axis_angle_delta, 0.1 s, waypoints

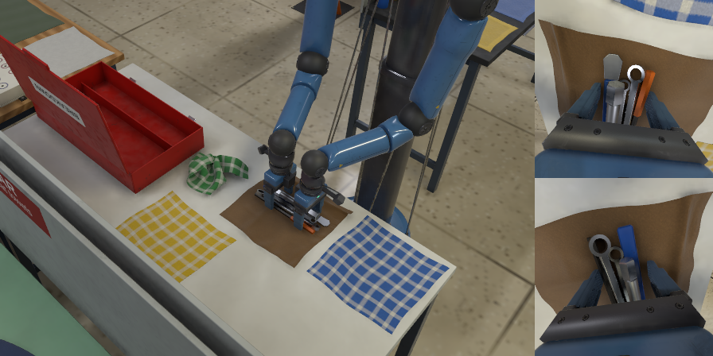R 435 -54 15, 0 0 -100, -100 0 0, 79. L 435 62 15, 0 0 -100, 100 0 0, 78. Base. Camera 1336 678 1305, -52 -45 -72, -68 74 3

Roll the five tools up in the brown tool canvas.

right position: -0.6 0.0 0.0; rotation: -0.30 0.67 0.68 0.8; gripper: 7.2
left position: -0.7 0.0 0.0; rotation: 0.65 0.71 0.28 0.7; gripper: 7.0
base: 0.0 0.0 0.0
